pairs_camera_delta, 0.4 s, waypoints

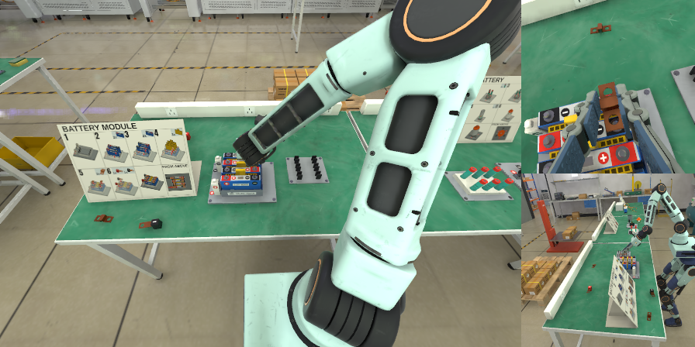R -23 -93 742, -1 -12 99, 100 -2 0, 23. Base. Camera 1489, 0 -62 -78

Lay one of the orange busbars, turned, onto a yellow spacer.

position x=-1 y=+10 z=+11 grip=-10
